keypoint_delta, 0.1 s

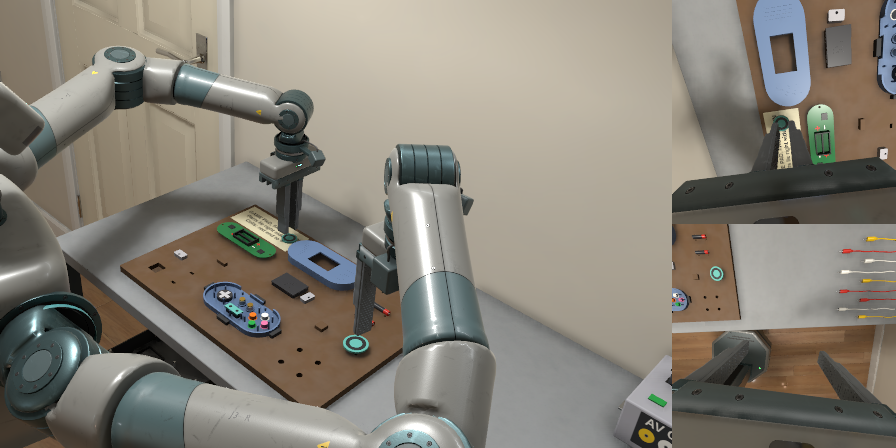R 120 667 746, 0 100 0, 59 0 -81, 128. L -43 892 1386, 0 100 -1, -69 -1 -73, 17. Base. Camera 945, 3 54 84, 100 -6 0

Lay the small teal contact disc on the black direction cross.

R500500500 L502503503500500501500499501 B500500500
